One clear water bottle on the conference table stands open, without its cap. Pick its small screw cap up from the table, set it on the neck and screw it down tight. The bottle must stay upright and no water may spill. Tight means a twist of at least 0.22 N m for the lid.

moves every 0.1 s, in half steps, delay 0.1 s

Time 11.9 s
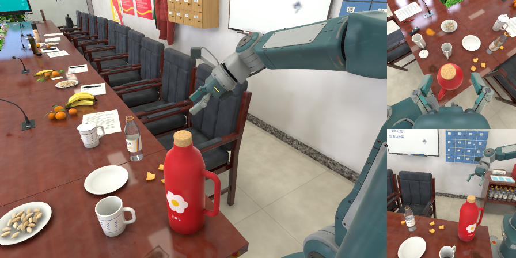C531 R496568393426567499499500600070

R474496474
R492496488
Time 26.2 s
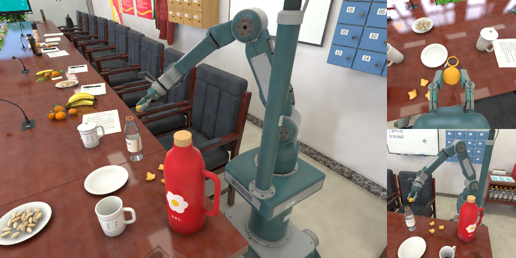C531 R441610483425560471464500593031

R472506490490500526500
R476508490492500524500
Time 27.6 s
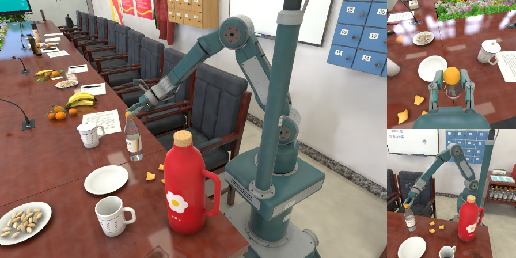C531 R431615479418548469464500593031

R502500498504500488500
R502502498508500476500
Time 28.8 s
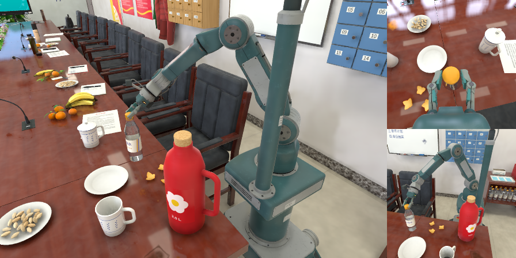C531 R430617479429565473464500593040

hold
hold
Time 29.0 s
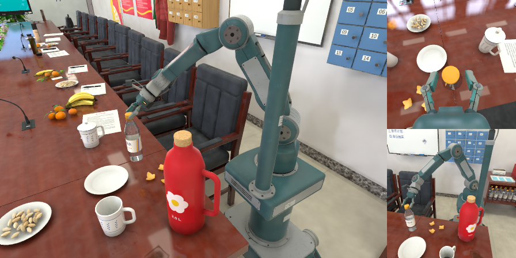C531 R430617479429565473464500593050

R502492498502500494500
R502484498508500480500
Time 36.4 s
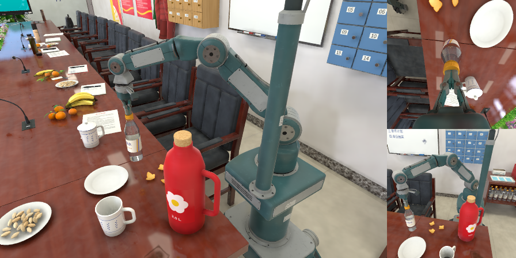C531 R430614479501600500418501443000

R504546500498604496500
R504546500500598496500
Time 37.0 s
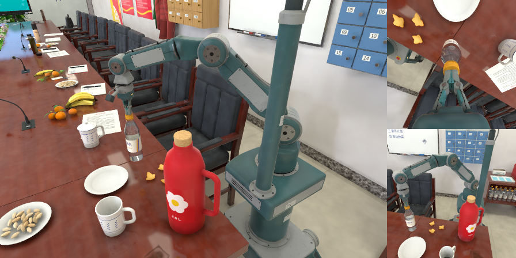C531 R430614479500600500408500540000

R504548500500564496500
R504548498500560496500
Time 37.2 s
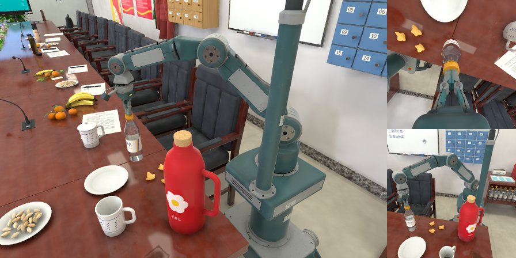C531 R430614479500600500421500561000

R504548498498556496500
R504548498498542496500
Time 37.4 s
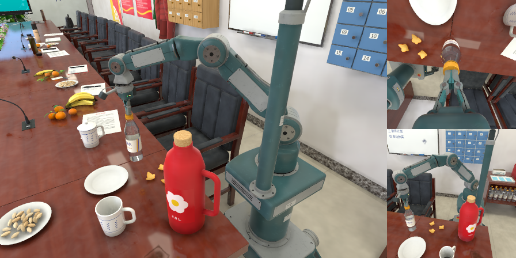C531 R430614479500600501436500576000

hold
hold
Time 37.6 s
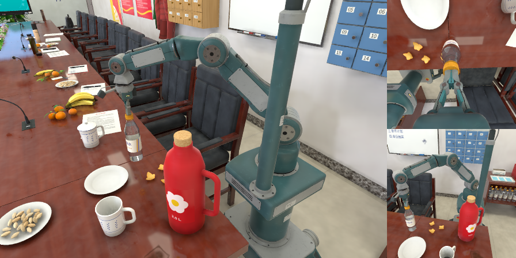C531 R430614479500600500448500586000

R504542498
R504518498
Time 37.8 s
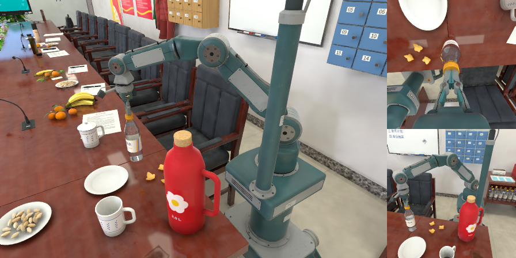C531 R430614479500600500450499587000

R504490498498502496510
R506470500496502506500
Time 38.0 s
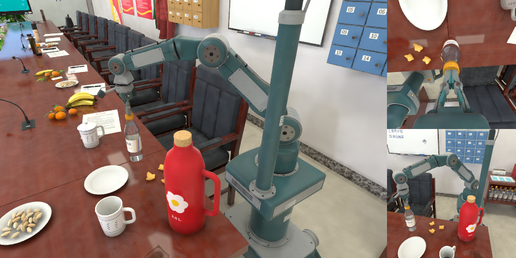C531 R430614479501600500450500587000

R510452502494502520529
R518450504493502534500
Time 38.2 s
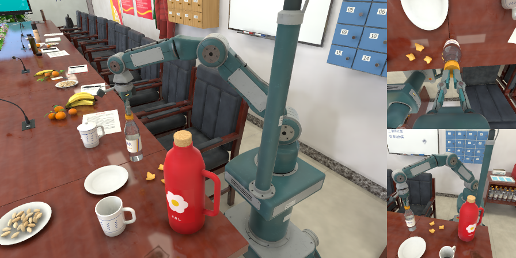C531 R430612478500600499450501587014

R522452504491500542511
R528458506491500544500
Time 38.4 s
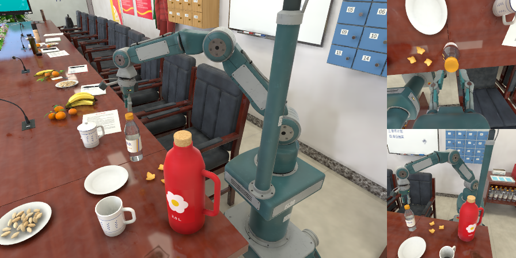C531 R431607479488599496451497587029

R532462505491500544514
R536466505491500546500
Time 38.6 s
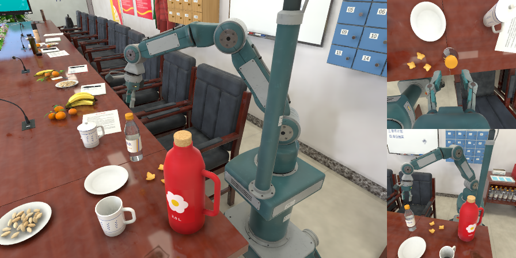C531 R434603479472596493452492587039

R538470505491500544515
R538474505493500542500
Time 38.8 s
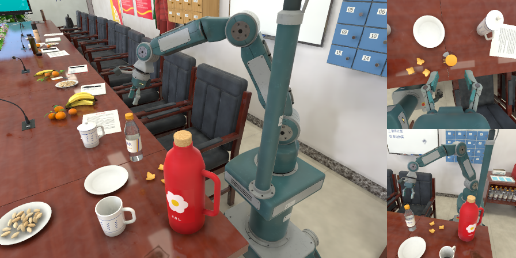C531 R437600480456589490454487588050

R534478505493500538514
R530482506493500532500
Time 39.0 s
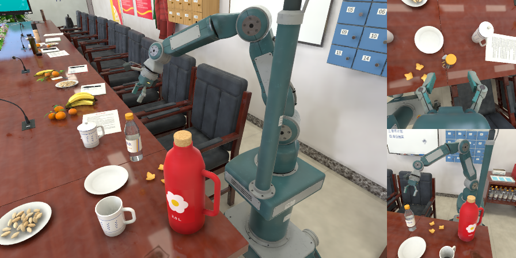C531 R441597481443581488456483588060

R524486506494500524500
R514490502498500514500
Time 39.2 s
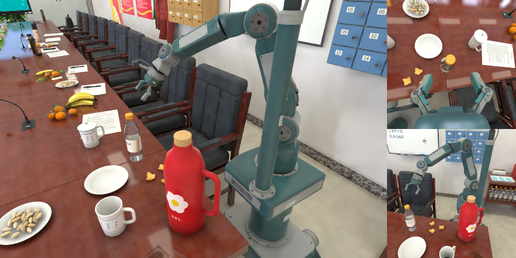C531 R444596481433573486459480589070

hold
hold
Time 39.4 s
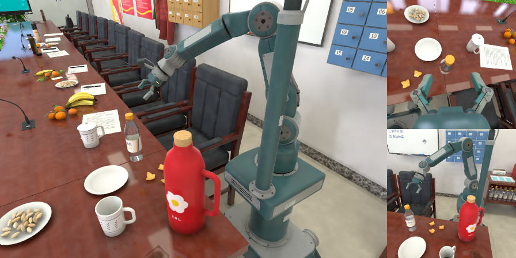C531 R445595482429569485460478589070

hold
hold
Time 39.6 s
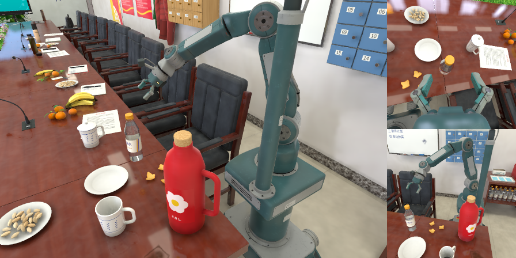C531 R445595482429569485460478589070

hold
hold
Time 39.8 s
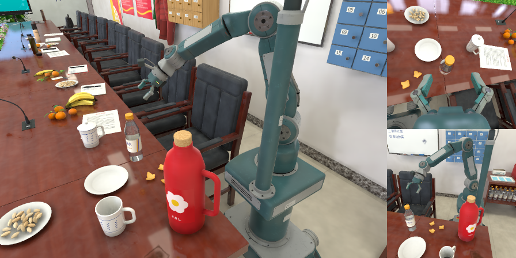C531 R445595482429569485460478589070

hold
hold
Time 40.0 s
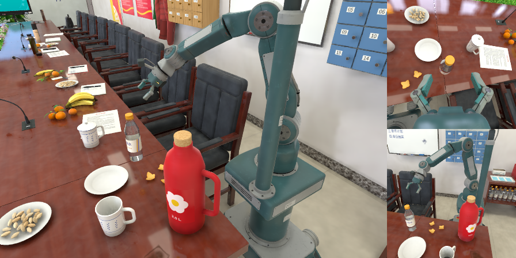C531 R445595482429569485460478589070

hold
hold
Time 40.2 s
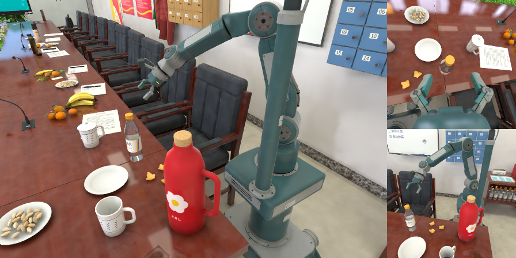C531 R445595482429569485460478589070

done
